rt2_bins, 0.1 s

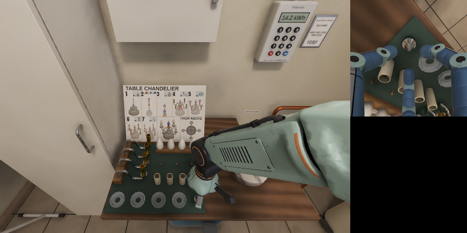R 278 122 84, -1 0 -100, -25 97 0, 37, tips 0 -27 146, 23 13 146, -23 14 146. Base. Head 0 41. Camera 60 210 636, 75 0 -66, 0 -100 0

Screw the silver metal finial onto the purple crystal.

0 128 128 127 128 128 129 187 128 128 128 128 128 128 128 128 128 128 128 128 128 128
